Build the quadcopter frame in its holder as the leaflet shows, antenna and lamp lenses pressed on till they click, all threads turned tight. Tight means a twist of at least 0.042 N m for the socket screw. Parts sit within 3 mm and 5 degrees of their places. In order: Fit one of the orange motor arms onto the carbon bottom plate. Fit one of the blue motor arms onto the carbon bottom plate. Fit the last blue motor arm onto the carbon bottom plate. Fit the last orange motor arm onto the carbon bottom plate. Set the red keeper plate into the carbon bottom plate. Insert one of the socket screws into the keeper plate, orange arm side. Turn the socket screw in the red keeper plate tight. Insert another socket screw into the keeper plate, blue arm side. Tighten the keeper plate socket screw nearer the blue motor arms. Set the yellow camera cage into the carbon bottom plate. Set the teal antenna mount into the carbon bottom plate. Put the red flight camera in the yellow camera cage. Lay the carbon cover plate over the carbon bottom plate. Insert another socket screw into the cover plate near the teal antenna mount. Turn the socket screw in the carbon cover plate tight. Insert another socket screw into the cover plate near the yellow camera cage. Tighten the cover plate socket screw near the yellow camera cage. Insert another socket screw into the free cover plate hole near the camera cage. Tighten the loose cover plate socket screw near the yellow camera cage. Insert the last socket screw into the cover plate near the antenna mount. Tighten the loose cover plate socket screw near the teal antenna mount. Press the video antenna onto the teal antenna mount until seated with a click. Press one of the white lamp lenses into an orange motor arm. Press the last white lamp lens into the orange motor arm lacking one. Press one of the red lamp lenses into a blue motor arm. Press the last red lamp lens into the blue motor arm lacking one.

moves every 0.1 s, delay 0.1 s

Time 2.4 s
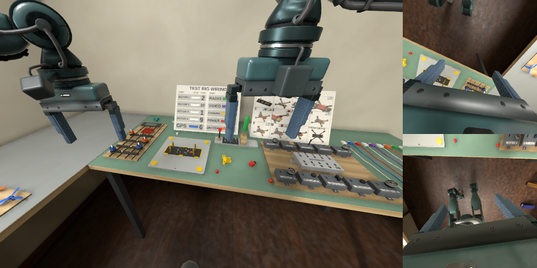C532 R531536305499600500600501508110e601496280 L440549319500600499400500492110e390507265 E496531

hold
R500497500 L500497500
R500490500e500491500 L500490500e500491500
R500482500e500482500 L500481500e500482500
R500476500e500477500 L500476500e500477500
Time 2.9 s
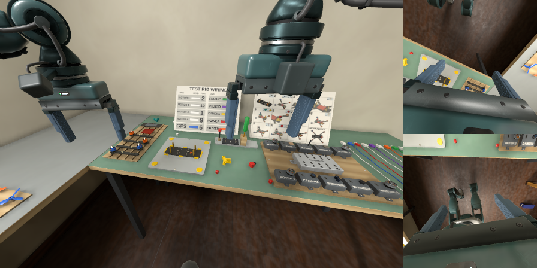C532 R531536305499600500600501508110e601495280 L440549319500600499400500492110e390507265 E496531

R500475500e499477500 L500475500e501477500
R500477500e499478500 L500477500e500478500
R500484500e501480500 L500484500e499480500
R500492500e501488501 L500493500e499488500
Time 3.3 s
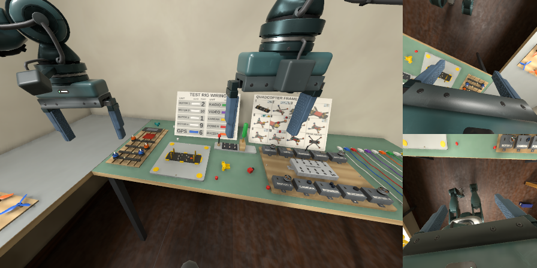C532 R531535305500600500600500508110e601496280 L440548319500600499400500492110e390508265 E496531

hold
hold
R500500500
hold
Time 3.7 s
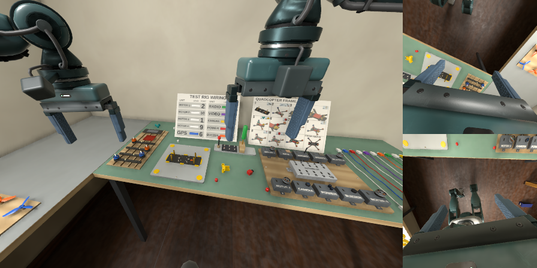C532 R531536305500600500600501508110e601496280 L440550319500600499400500492110e390507265 E496531

E501502
E504517
E510542
E515563
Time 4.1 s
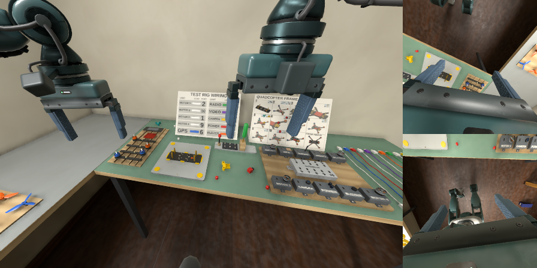C533 R532536305499600500600501507110e602495280 L440549320500600499400500493110e390506266 E496533

E516566
E512547
hold
hold
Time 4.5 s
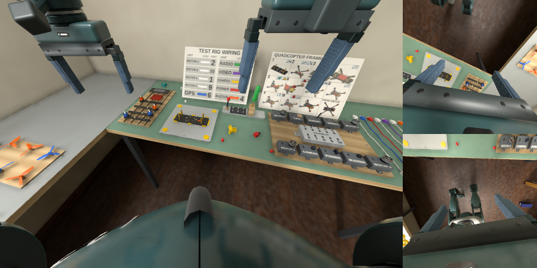C547 R537531304499600500600501501110e604490275 L446544325500600499400500499110e392501274 E500547

hold
hold
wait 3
B507502499
B518505498
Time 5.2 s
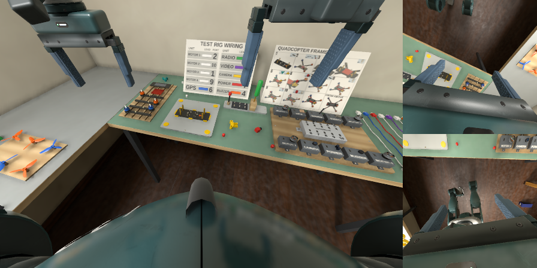C548 R537530304499600500600501501110e605490275 L446543326500600499400500500110e393501275 E500548

B532508496
B544511495
B553514494
B560516493
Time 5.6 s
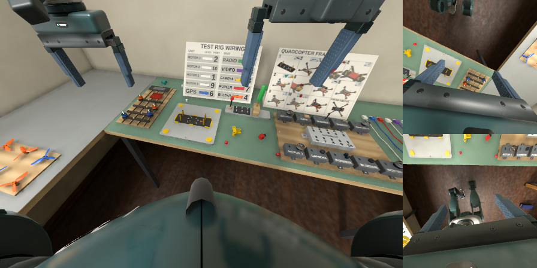C548 R537530304499600500600501501110e605490273 L446543326500600500400500500110e393501272 E500548

B563517492
B563517493
B561516493
B554514494
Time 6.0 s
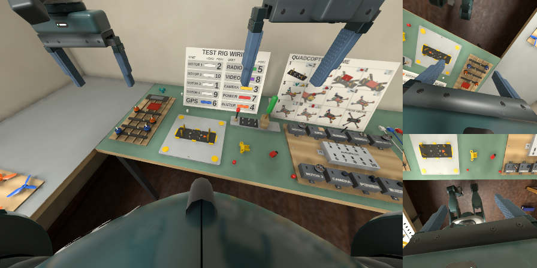C548 R537530304499600500600501501110e606490272 L446543326500600499400500500110e393501271 E500548

B547512494
B535509496
B522506497
B509502499
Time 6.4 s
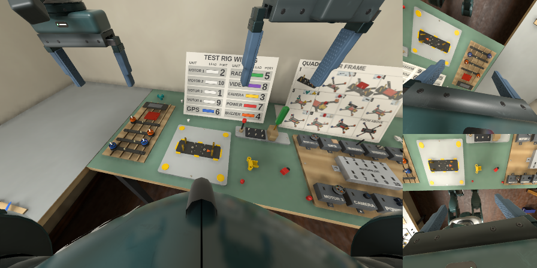C548 R537530304500600500600500501110e605489273 L446544326500600499400500500110e393501273 E500548

hold
hold
hold
hold
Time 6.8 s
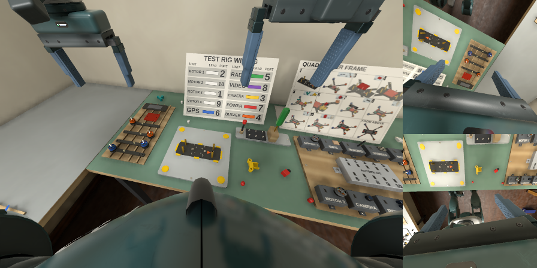C548 R537530304499600500600501501110e605490275 L446543326500600499400500500110e393501275 E500548

hold
hold
R514506500500505500500 L499506502500488500460
R530512501500510500500 L497513505500474500460
R547518502500515500500e535522481 L496520508500461500460
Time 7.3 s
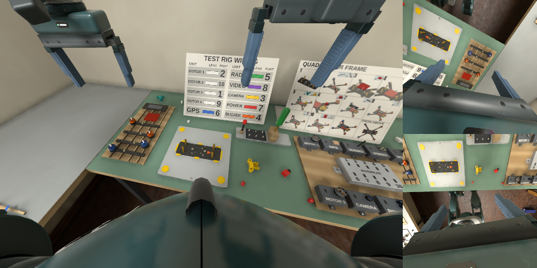C548 R539531304500600500600500499110e606490275 L446544326500600499400500494110e393501275 E500548

R556522502500518500500e539527475 L496523510500453500500e500500500
R560523501500520499500e539532473 L495525510500448500500e501499500
R558523501500519499500e534535474 L494525511500447500460e501500501
R547519501500516499500e525530479 L494526511501447500460
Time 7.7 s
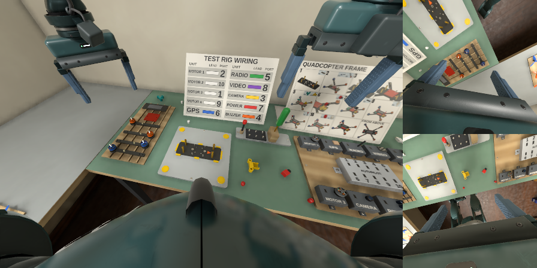C548 R560540305500600500597501475110e621501265 L444553330500600499423500436098e393502275 E500548

R532513501500511499500e516521485 L494526511501447500460e498509505
R516506500500506499500 L494526510501447499460e497512507
L494526511500447499460e496515508
L494525511500447500500
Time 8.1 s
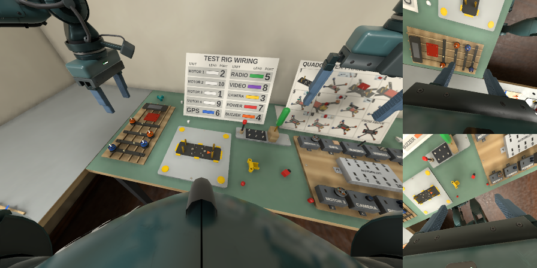C548 R575545306500600500591500458110e629511259 L442564334500600500489500401062e392504277 E500548

L494526511500447500500e498514508
L494526510500447500500e499513508
L494526510501446499500e498516508
L494525510501447500500e499514507
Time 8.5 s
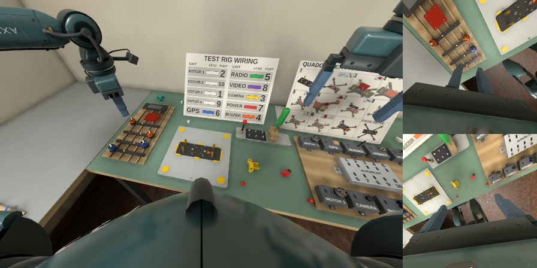C548 R575546306500600500591500458110e629511259 L440575338500600500560500420031e392510281 E500548

L494526510500447500500e502510508
L495526511500447500500e501513508
L495525511500447500500e501514508
L494526510500446500500e503510508
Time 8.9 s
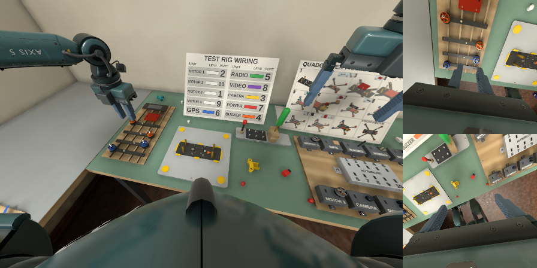C548 R575545306500600500591500458110e629511259 L437586343500600500599500483031e392515284 E500548

L494525511501447500500e502511507
L494526510501447500500e501516508
L494526510500447499500e503514508
L494526510500447499500
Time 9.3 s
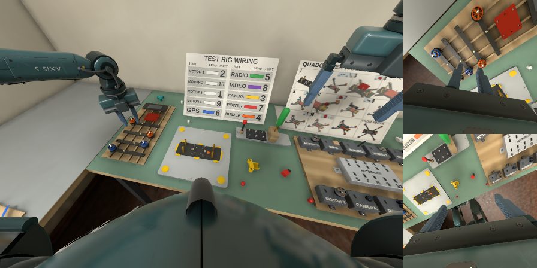C548 R575546306500600500591500458110e629511259 L435597347500600500583500556031e393521288 E500548

L495524510500451500500
L497522507501463500500e502516507
L498521504501477500500
L498513502500489500500
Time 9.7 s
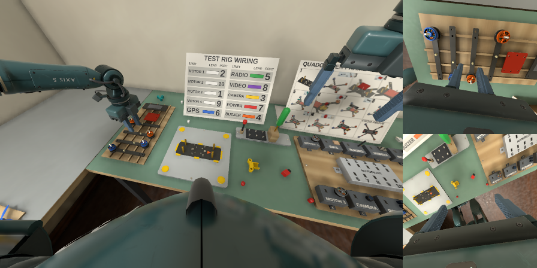C548 R575545306500600500591500458110e629511259 L433607351500600500530500595031e395526291 E500548

L500504501500496500500
R501500500
hold
L499500500
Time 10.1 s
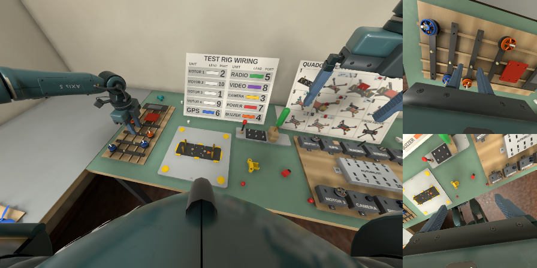C548 R575546306500600500591500458110e629511259 L432610351500600500520500598031e395528292 E500548

hold
hold
hold
L500505502
L500510503
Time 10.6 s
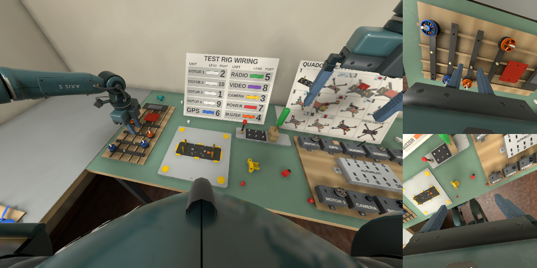C548 R575545306500600500591500458110e629511259 L432610351500600500520500598031e395528292 E500548

L500513504
L500513504
L500514502500501500500
L500513501
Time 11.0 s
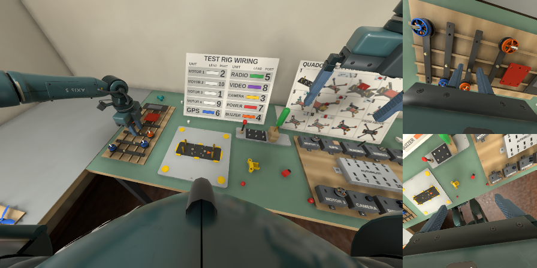C548 R575545306500600500591500458110e629511259 L432615353500600500520500598031e396530293 E500548

L500509500
hold
hold
L500500500500500500469
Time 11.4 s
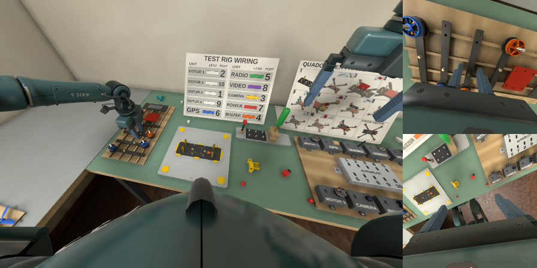C548 R575545306500600500591500458110e629511259 L432619353500600500521500598031e397532294 E500548

hold
hold
hold
hold
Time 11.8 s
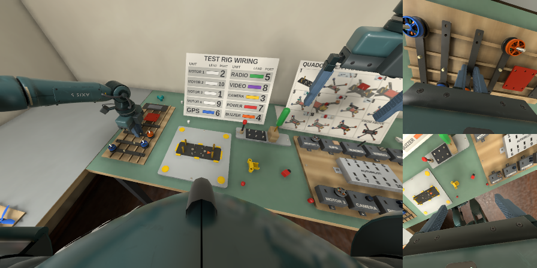C548 R575545306500600500591500458110e629511259 L432619353500600500521500598014e397532294 E500548

hold
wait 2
L500496500
L501490500
L503479499
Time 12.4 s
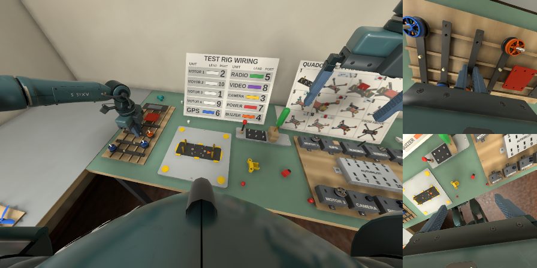C548 R575545306500600500591500458110e629511259 L432618353500600500521500598013e397532294 E500548

L508471496500502500500
R500500500 L525474487500507500500
L543482478500512500500
L554491472500515500500
